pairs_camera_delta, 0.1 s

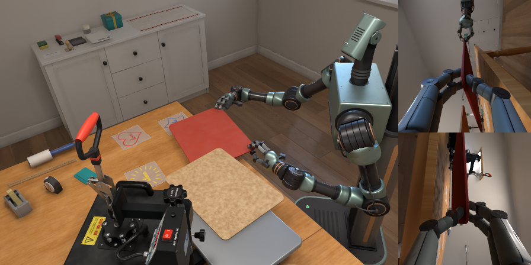R 97 -121 1766, -48 43 -76, 12 -83 -54, 0, tips 0 -8 144, 12 10 147, -12 6 146. L 230 66 1508, -60 -49 63, -11 83 54, 0, tips 0 9 144, 12 -10 147, -12 -4 146. Camera 1062, -8 -79 -61

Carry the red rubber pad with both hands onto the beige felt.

R: position x=+13 y=-35 z=+21 rotation rx=-0.2 ry=+4.3 rz=+5.9 thumb thumb_x=+0 thumb_y=+27 thumb_z=-16 index index_x=+0 index_y=-26 index_z=-15 middle middle_x=+0 middle_y=-21 middle_z=-11 | L: position x=-28 y=-24 z=+11 rotation rx=-0.2 ry=+4.3 rz=+5.9 grip=+1 thumb thumb_x=+0 thumb_y=-27 thumb_z=-17 index index_x=+0 index_y=+28 index_z=-16 middle middle_x=+0 middle_y=+18 middle_z=-10
